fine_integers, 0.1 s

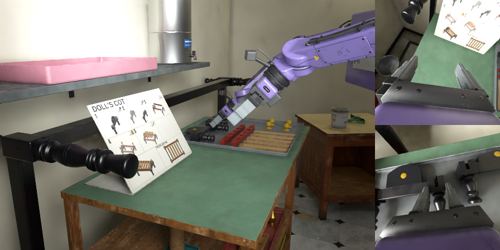R 614 -498 812, 66 -25 -71, -34 -94 1, 40. L 545 247 1022, 69 -14 -71, -16 -99 4, 94. Base. Camera 588 1091 1204, 10 -96 -25, -99 -10 -1
61393,-49791,81164,27396,-4772,11255,3980,54503,24735,102208,28075,-2107,11592,9400,0,0,0

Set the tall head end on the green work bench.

60585,-47957,84910,27563,-4382,12079,2965,55012,19672,104386,26228,-2951,10135,5400,0,0,-5
